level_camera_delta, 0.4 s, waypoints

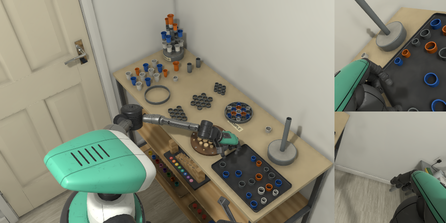R 188 1133 508, 0 100 0, 97 0 23, 96, tips 15 -12 123, 21 106 124, 4 106 125, -13 107 122, -28 104 102. L 171 1331 1022, 3 100 0, -94 3 -33, 26, tips 14 -18 125, 15 -75 126, 6 -43 74, -10 -40 66, -22 -39 59. Base. Camera 1395, -6 71 70, 100 8 0

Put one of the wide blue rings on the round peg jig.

R500500500500500500500 L527513435500500500500t500499500i500500500m500500500r500500500l500500500 B500500500
